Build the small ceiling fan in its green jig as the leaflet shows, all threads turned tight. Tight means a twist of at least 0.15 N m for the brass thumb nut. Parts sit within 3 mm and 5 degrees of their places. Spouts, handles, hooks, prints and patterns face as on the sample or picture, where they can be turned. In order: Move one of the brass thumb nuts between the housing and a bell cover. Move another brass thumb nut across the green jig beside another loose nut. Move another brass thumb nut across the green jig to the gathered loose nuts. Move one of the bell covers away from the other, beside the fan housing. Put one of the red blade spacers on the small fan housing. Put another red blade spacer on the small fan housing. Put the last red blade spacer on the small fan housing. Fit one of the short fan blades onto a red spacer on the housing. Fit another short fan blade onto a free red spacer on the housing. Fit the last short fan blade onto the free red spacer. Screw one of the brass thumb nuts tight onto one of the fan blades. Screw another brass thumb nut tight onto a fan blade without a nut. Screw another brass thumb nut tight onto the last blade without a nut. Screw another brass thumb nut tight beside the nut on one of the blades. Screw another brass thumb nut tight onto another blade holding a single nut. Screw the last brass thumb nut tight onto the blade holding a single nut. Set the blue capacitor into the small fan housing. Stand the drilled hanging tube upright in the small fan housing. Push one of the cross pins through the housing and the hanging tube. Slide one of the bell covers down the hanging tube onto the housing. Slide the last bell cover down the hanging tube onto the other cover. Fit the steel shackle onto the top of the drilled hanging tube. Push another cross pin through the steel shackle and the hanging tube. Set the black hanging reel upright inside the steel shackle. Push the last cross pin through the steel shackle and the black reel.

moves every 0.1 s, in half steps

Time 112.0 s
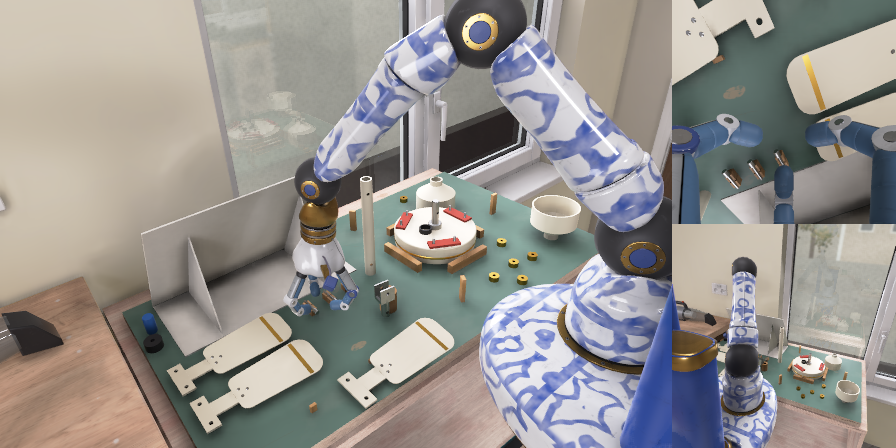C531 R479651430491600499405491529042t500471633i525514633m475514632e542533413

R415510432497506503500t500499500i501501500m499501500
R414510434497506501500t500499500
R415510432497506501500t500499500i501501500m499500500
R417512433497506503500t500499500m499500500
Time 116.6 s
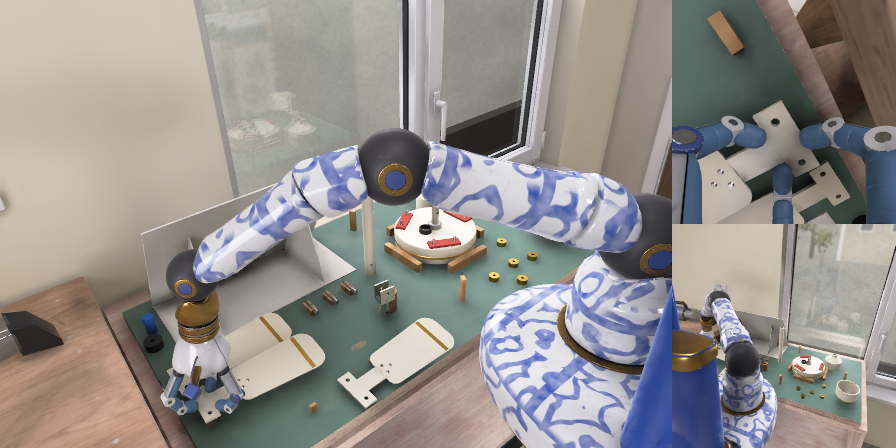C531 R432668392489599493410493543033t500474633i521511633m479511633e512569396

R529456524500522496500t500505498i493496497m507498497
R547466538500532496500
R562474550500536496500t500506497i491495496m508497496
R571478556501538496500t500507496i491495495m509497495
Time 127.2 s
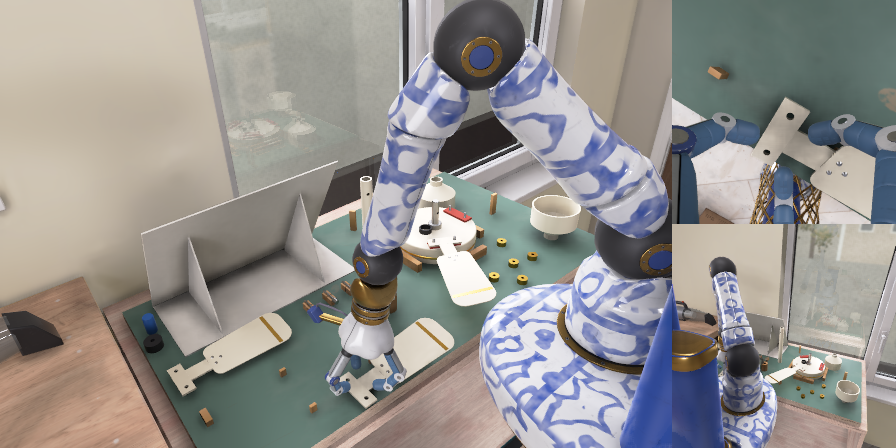C531 R495672402483599498577514563047t500468633i527516633m473515633e535534395

R500528500
R500518500
R500508500
hold
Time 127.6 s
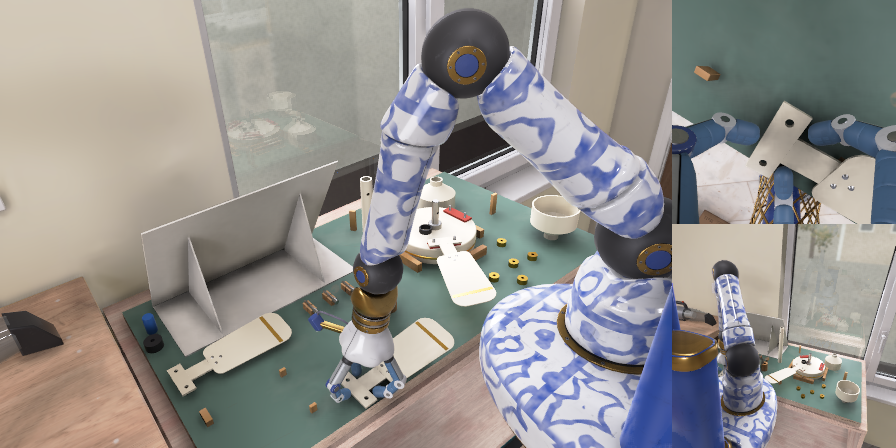C531 R495675402483599498576515563047t500468633i527516633m473515633e533537398

R502500501
R502500501t500502500i497498500m503498500
Rt500504500i495497500m505497500
hold
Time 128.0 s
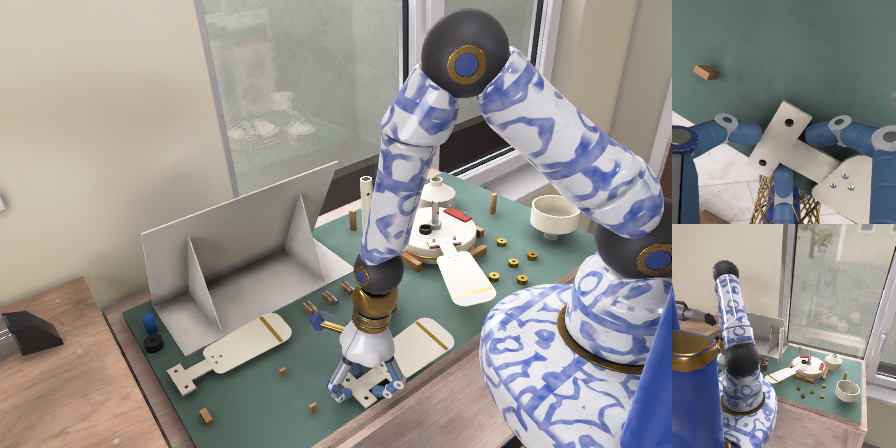C531 R496676402483599498577515563040t500471633i524514633m476513633e533537398

Rt500503500i495497500m505497500
Rt500506500i495497500m505497500
Ri498499500m501500500
R500500500t500500499m502500498
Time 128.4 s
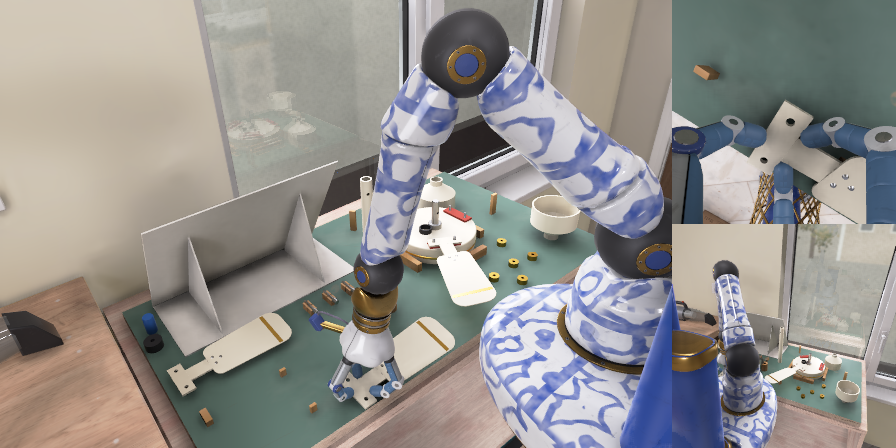C531 R496676402483599498577515563034t500475634i521513634m478512634e533537398

Rt500502497i494497496m507497495
Rt500505496i490494493m511494493
Rt500508495i487492491m514492492
Ri488493493m513493493
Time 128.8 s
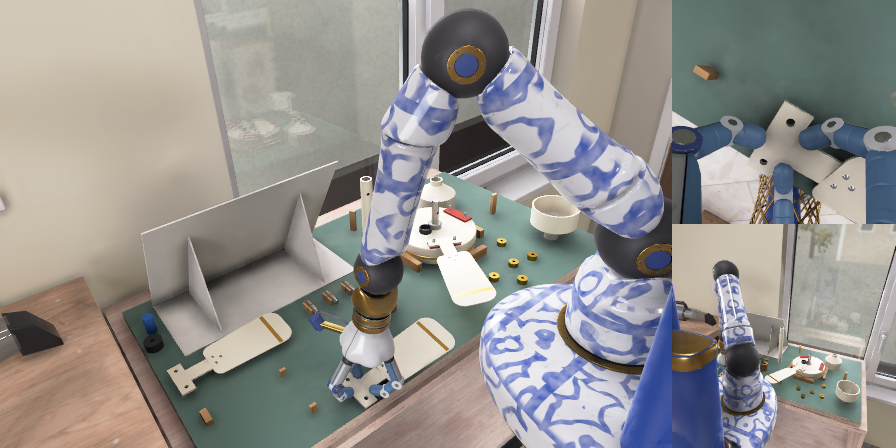C531 R495676402483599498577515563032t500474632i520511632m480511632e533537398

Ri489494494
hold
Rm512493493
hold
R500496500
R500482500
R502466501
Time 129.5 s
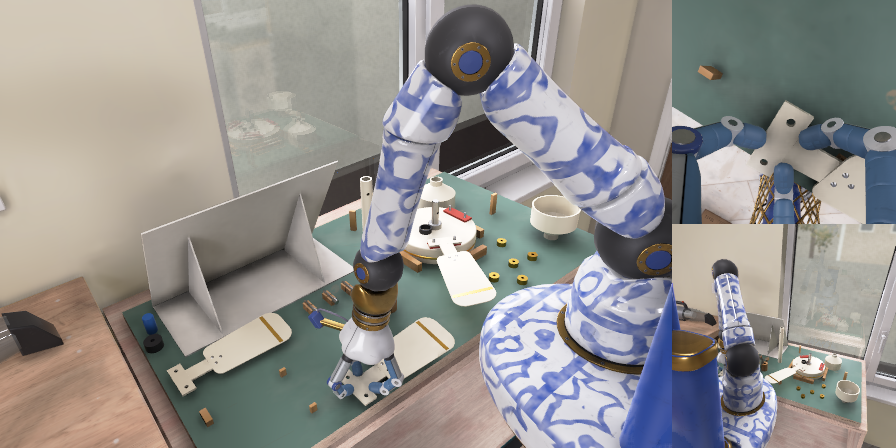C531 R496673402483599497577515563032t500475632i520511632m480511632e534536397

R504448506502502501500
R509436516501502498500
R521436538502502494500
R534444562502502494500
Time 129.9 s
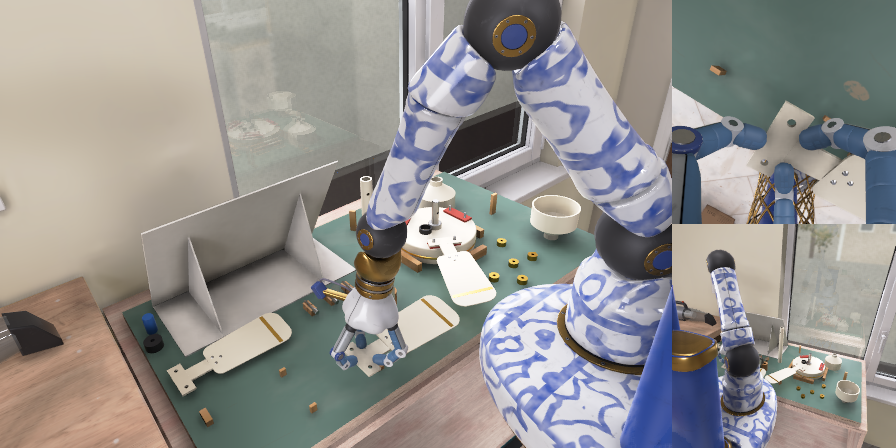C531 R499660407484599499578513562032t500475631i520512632m480512633e543528391

R544456579500502494500
R549468588500502496500
R551478589
R552482591499500497500
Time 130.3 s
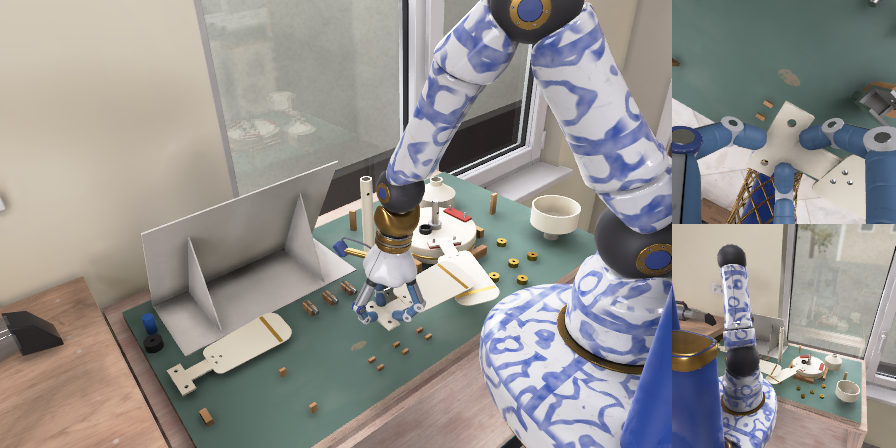C531 R510654426486599498578512561032t500475631i520512632m480512633e551523398

R552484591
R550484591499502497500
R552484591
R552486591
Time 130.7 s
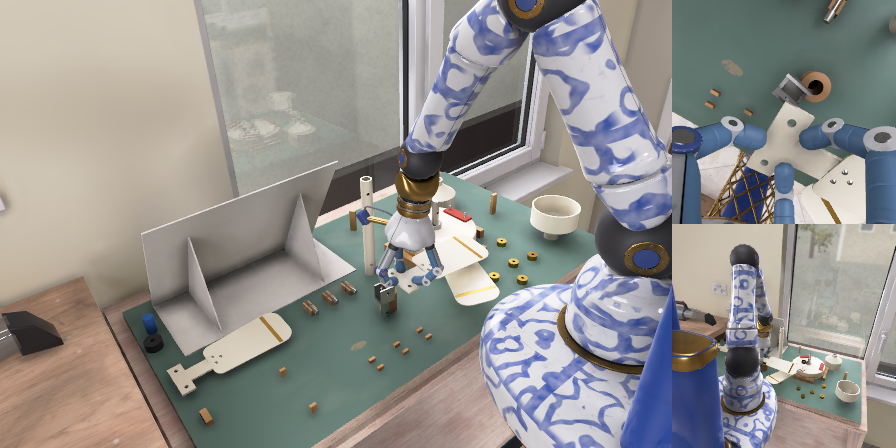C531 R521650446487599497579512560032t500475631i520512632m480512633e556523407

R552486591501500498500
R552486591
R552486591499502497500t500507498i488493493m511491493
R552486593
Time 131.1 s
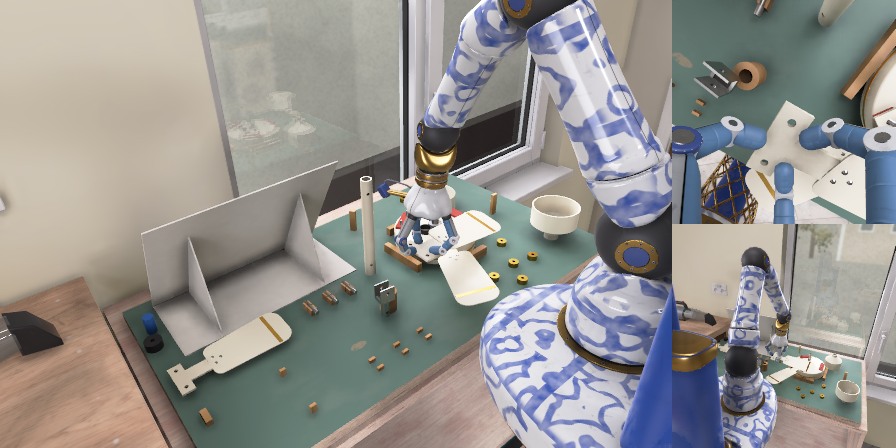C531 R532648465488599496580512559032t500475632i520512632m480511633e559524416

R552486593
R552486593500500500500
R552488593498500499500
R549488594
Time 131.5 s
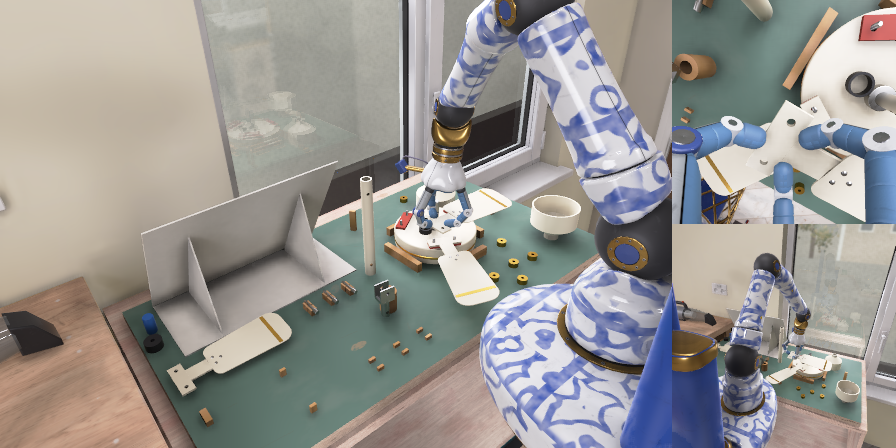C531 R543645485488599494579513559031t500474632i520511633m480511633e561528427

R548490592501502498500
R552492593501502498500
R552496593499502497500
R549500594
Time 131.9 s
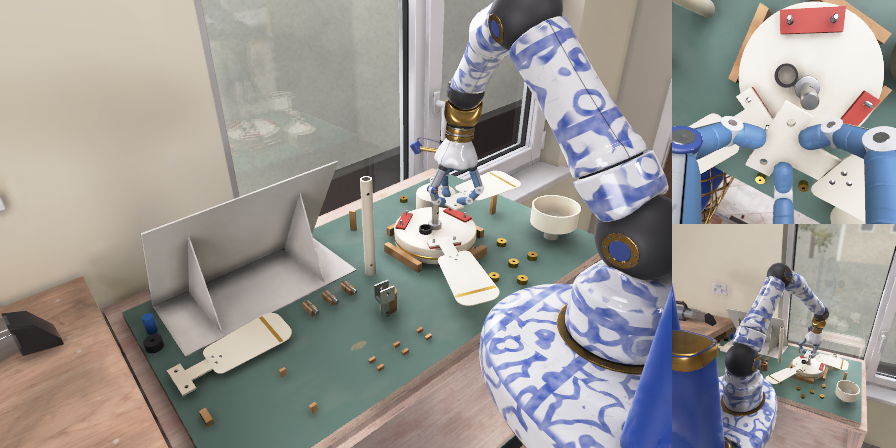C531 R554643505490599493580513558031t500474632i520511633m480511633e562536439

R547506589
R543514581500500500500
R536528568498500499500
R525540551499502497500
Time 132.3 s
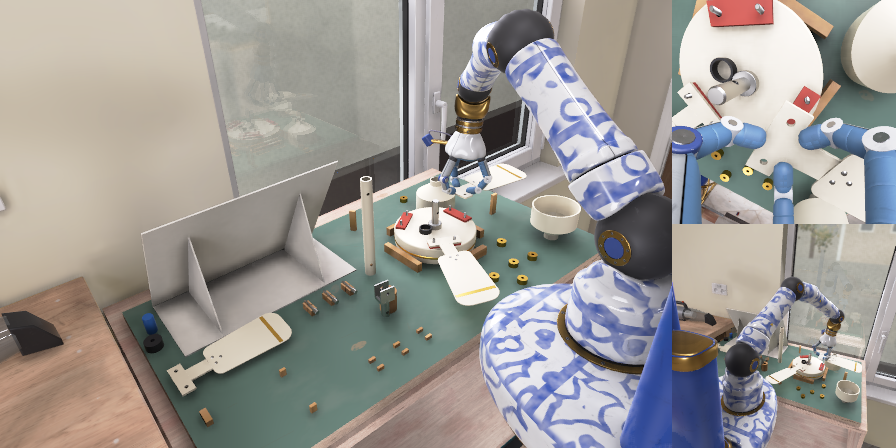C531 R563648521490599491580513558031t500474632i520511633m480511633e566548453

R512546524
R503546508
R500540500
R500530500
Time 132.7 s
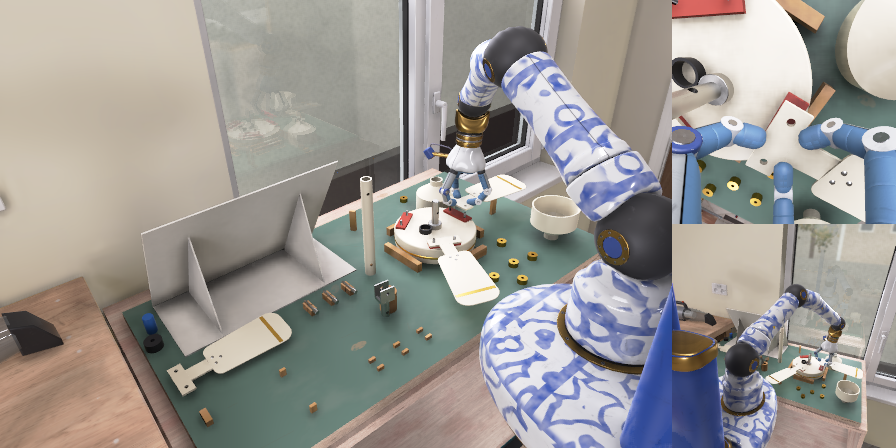C531 R564657523490599491581513557031t500474632i520511633m480511633e566555458

R501516498
hold
hold
hold
hold
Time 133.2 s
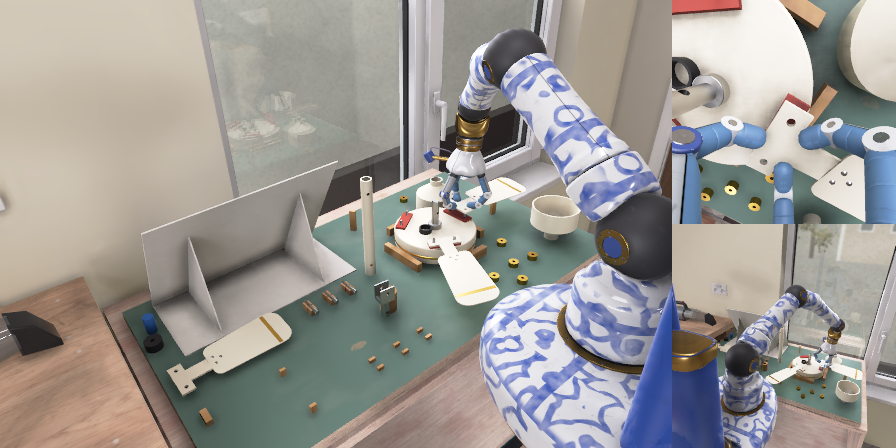C531 R564659523490599492581513557031t500474632i520511633m480511633e566556458

R498498499503500499500
R497500501507498494500
R497502501511496489500
R498506499508498490500
